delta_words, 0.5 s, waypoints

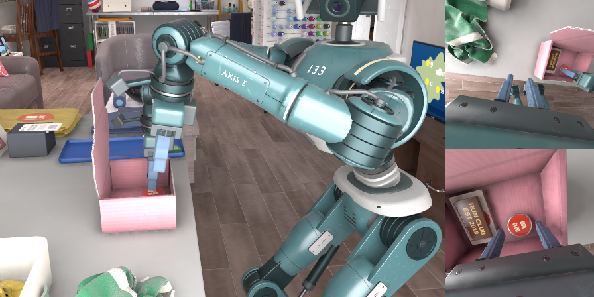R -167 437 1086, -10 100 -1, -15 0 99, 65. L -107 283 795, -19 96 19, -9 -21 97, 28. Base. Camera 485, 0 32 95, 100 0 0

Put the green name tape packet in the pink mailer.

R left 18 up 71 away 78 ccw 4 open 5 L right 0 B500500500
